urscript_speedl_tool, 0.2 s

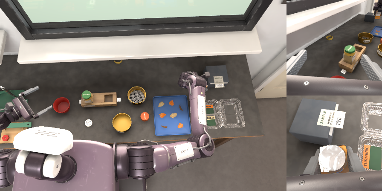R 336 1201 520, 61 77 20, 31 0 -95, 46. L -486 1087 402, 74 25 62, 60 15 -78, 110. Base. Camera 1309, 0 93 36, 100 0 0

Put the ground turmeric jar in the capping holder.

speedl(in_tool([-0.087, -0.054, -0.206, 0.48, -0.01, -0.55]), a=5) # right
rq_move(175) # right
speedl(in_tool([0.000, 0.000, 0.000, 0.00, 0.00, 0.00]), a=5) # left
rq_move(0) # left
set_base([0.000, 0.000, 0.00])
